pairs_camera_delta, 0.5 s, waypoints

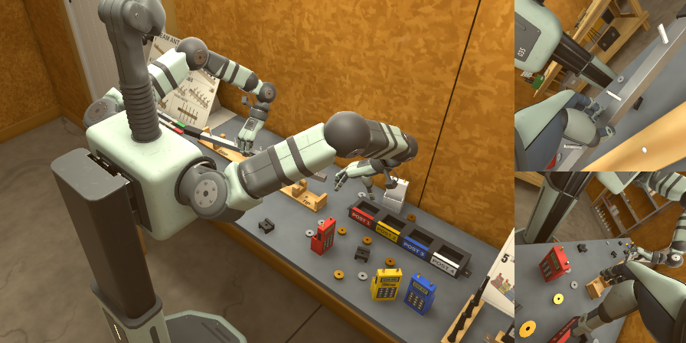R 268 57 1252, 2 75 66, -91 -26 32, 81, tips 13 -10 103, 18 89 104, 3 90 105, -11 90 102. L -35 -69 1510, 1 77 64, 56 -54 63, 15, tips 13 -25 104, 17 -53 105, 3 -53 105, -11 -52 102. Base. Camera 1031, -2 -76 -65

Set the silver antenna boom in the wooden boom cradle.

R: position x=-1 y=+0 z=+0 | L: position x=+22 y=-12 z=+35 rotation rx=+0.2 ry=+7.3 rz=+5.9 grip=-15 thumb thumb_x=-1 thumb_y=-18 thumb_z=-7 index index_x=+0 index_y=+11 index_z=-4 middle middle_x=+0 middle_y=+5 middle_z=-2 ring ring_x=+0 ring_y=+4 ring_z=-1 | base forward=+0 left=+0 turn_left=+0.0
